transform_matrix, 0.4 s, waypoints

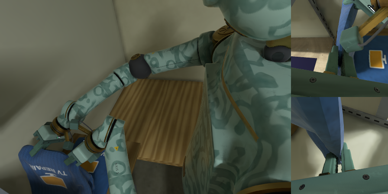R 668 13 520, 69 52 -50, 5 66 75, 8. L 517 27 524, 79 22 -57, -4 -91 -42, 8. Base. Camera 141 283 1042, 23 -73 -64, -97 -19 -12
right matrix: -0.721 0.046 0.691 0.668 0.544 0.655 0.524 0.013 -0.428 0.754 -0.498 0.520; gripper: 0.008
left matrix: 0.605 -0.045 0.795 0.517 -0.358 -0.907 0.221 0.027 0.711 -0.418 -0.565 0.524; gripper: 0.008
base: 0.000 0.000 0.000

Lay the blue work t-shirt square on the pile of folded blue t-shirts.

right matrix: -0.726 0.052 0.686 0.664 0.491 0.737 0.464 -0.044 -0.482 0.674 -0.560 0.467; gripper: 0.005
left matrix: 0.607 -0.050 0.793 0.514 -0.325 -0.926 0.190 -0.031 0.725 -0.374 -0.578 0.470; gripper: 0.005
